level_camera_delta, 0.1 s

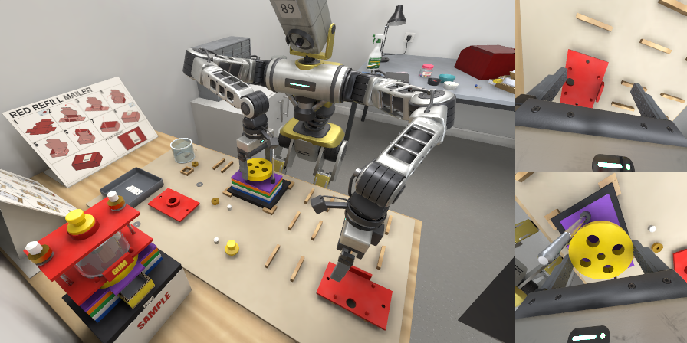R -16 465 608, 0 100 0, -69 0 -72, 97. L 174 480 309, -10 99 3, 44 1 90, 110. Base. Camera 1398, -2 62 78, 100 3 0

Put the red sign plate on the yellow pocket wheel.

R499501500500500500495 L519526461496507491500 B500500500
